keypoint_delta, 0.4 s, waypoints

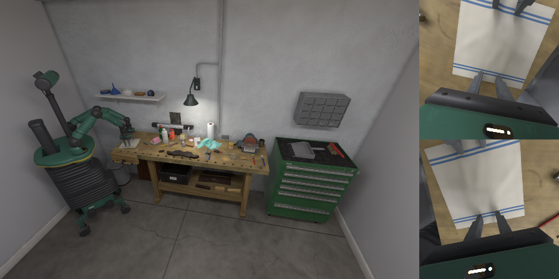R -979 1142 1697, -1 100 0, 100 1 6, 35. L -988 1142 1857, 0 100 0, -100 0 -6, 35. Base. Camera 1163, 0 53 85, 100 0 0

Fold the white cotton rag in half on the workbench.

R498512498502501501502500499 L499512499500500500500500500 B500500500
